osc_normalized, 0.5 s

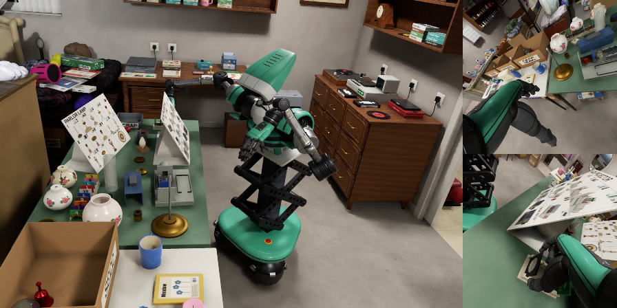R 296 -634 802, 0 0 -100, 53 85 0, 42, tips 15 8 125, 15 85 126, 6 43 74, -10 40 66, -21 39 59. L 483 324 1048, 1 0 -100, -100 -1 -1, 96, tips 15 12 123, 21 -106 124, 4 -106 125, -13 -107 122, -28 -104 102. Base. Camera 1378 1238 1701, -58 -67 -46, -78 62 8

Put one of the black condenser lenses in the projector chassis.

[-0.003, 0.001, -0.003, 0.000, 0.000, 0.000, 0.32, 0.000, 0.043, 0.000, 0.000, -0.034, 0.000, 0.000, 0.000, 0.000, 0.000, 0.000, 0.000, 0.000, 0.000, 0.000, 0.000, 0.000, 0.000, 0.000, 0.000, 0.000, -1.00, 0.000, 0.000, 0.000, 0.000, 0.000, 0.000, 0.000, 0.000, 0.000, 0.000, 0.000, 0.000, 0.000, 0.000, 0.000, 0.000, 0.000, 0.000]
